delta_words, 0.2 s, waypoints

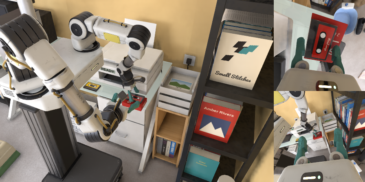R -37 550 603, 39 20 90, 91 8 -41, 72. L -12 882 1013, 30 95 -12, -39 0 -92, 72. Camera 1694, 0 64 77, 100 -1 0

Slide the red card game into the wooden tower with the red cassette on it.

R right 0 tipaway 0 L left 3 up 18 near 1 tipaway 2 cw 1 tipright 1
